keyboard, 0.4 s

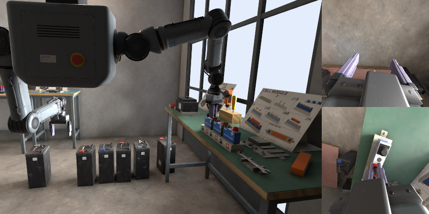R 305 243 1077, 0 100 0, 76 0 65, 12. L -629 424 1188, 0 100 0, 100 0 6, 94. Base. Camera 1175, 1 19 98, 100 -3 0

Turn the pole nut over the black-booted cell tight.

R> d5 w2 e38 x12
